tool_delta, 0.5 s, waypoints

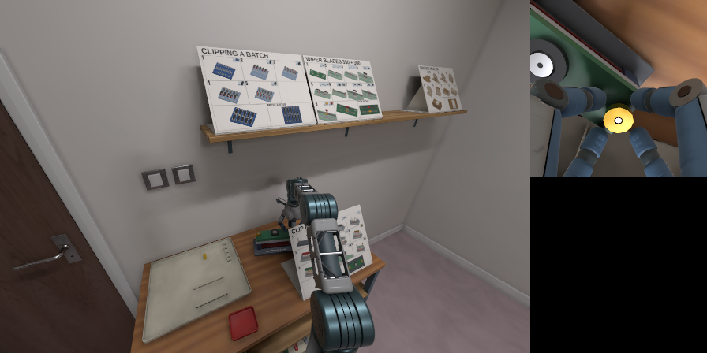R 139 672 720, 0 100 0, 100 0 2, 41, tips 0 -30 158, 30 0 157, 0 29 157, -30 0 158. Base. Camera 1589, 0 45 89, 100 0 0

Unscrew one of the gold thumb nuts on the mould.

R500500501500500618489t500506498i492500498m500492498r510500497 B500500500
